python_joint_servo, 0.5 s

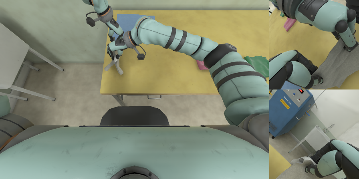R joints 70 32 -59 102 98 -52 -3, 423 105 947, 0 33 -95, 1 95 33, 0, tips 12 29 105, 18 40 105, 4 42 106. L joints 128 38 -136 86 -32 48 100, 521 106 947, 0 33 -95, 1 94 33, 0, tips 12 -28 105, 18 -40 105, 3 -41 106. Torso joints 229. Base. Head 0 63. Camera 127 0 1324, 32 0 -95, 0 -100 0
right.servo_j([1.222, 0.566, -1.026, 1.787, 1.711, -0.916, -0.048])
right.gripper.move(0.000)
right.move_thumb(0.012, 0.029, 0.105)
right.move_index(0.018, 0.040, 0.105)
right.move_middle(0.004, 0.042, 0.106)
left.servo_j([2.227, 0.671, -2.379, 1.504, -0.551, 0.838, 1.748])
left.gripper.move(0.000)
left.move_thumb(0.012, -0.028, 0.105)
left.move_index(0.018, -0.040, 0.105)
left.move_middle(0.003, -0.041, 0.106)
torso.move(0.229)
base.move(0.000, 0.000, 0.000)
head.move(-0.001, 1.100)

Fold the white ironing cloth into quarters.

right.servo_j([0.950, 0.514, -0.942, 1.728, 1.762, -0.743, -0.465])
right.move_thumb(0.017, 0.066, 0.085)
right.move_index(0.015, 0.017, 0.092)
right.move_middle(0.004, 0.028, 0.098)
left.servo_j([2.151, 0.513, -2.376, 1.426, -0.809, 0.874, 1.990])
left.move_thumb(0.017, -0.065, 0.086)
left.move_index(0.014, -0.017, 0.091)
left.move_middle(0.005, -0.028, 0.098)
torso.move(0.230)
head.move(-0.002, 1.099)
